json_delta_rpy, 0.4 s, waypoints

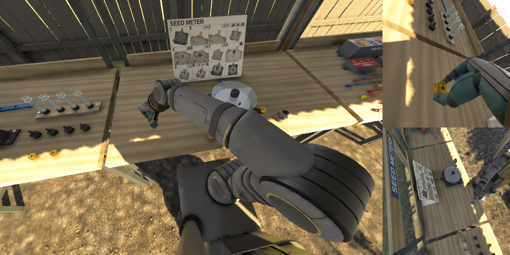R 328 252 104, 2 2 -100, 64 76 3, 12, tips 13 22 104, 13 55 105, 6 38 53. Base. Head -10 58. Camera 7 147 519, 52 -9 -85, -17 -98 0

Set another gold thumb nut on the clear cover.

{"arm": {"position": {"x": -1.0, "y": 0.5, "z": 0.5}, "grip": 0.00, "thumb": {"thumb_x": 1.8, "thumb_y": 14.0, "thumb_z": -4.2}, "index": {"index_x": 2.0, "index_y": -13.5, "index_z": -3.9}, "middle": {"middle_x": 0.0, "middle_y": 0.0, "middle_z": -0.1}}, "base": {"forward": 0.0, "left": -16.4, "turn_left": 0.0}}
